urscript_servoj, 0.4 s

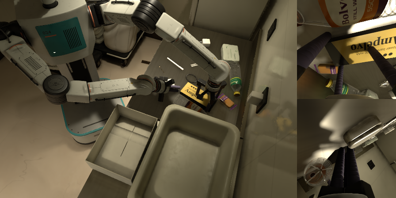R joints 78 -19 79 64 88 28 -31, 467 491 23, -1 82 -57, -98 -11 -14, 9. L joints 122 13 -38 76 49 -62 -96, 603 599 29, 0 0 -100, -87 -49 0, 105. Torso joints 661. Camera 1053 69 1001, -50 21 -84, 39 92 0
servoj([1.3671, -0.3373, 1.3779, 1.1153, 1.5316, 0.4873, -0.5446]) # right
rq_move(235) # right
servoj([2.1298, 0.2275, -0.6682, 1.3282, 0.8589, -1.0889, -1.6829]) # left
rq_move(23) # left
set_torso([0.661])

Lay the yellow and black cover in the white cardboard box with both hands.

servoj([1.3678, -0.3377, 1.3777, 1.1150, 1.5311, 0.4875, -0.5429]) # right
rq_move(239) # right
servoj([2.1299, 0.2257, -0.6691, 1.3302, 0.8580, -1.0860, -1.6838]) # left
rq_move(59) # left
